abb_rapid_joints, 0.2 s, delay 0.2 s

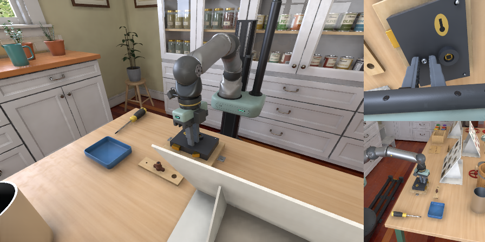R joints -10 55 -15 44 20 80 101, 737 88 56, 3 13 -99, -98 22 0, 15. Torso joints 336. Base. Camera 1128 287 397, -73 -45 -52, -52 85 -1
MoveAbsJ [-10.5,55.2,-14.9,44.3,19.9,80.0,101.2], vmax, fine, tool0;
g_MoveTo 14.9;
Set_torso [335.8];
Set_base [0.0,0.0,0.0];

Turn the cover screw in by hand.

MoveAbsJ [-13.1,58.3,-18.0,38.6,15.4,84.6,104.4], vmax, fine, tool0;
Set_base [0.1,0.0,0.0];
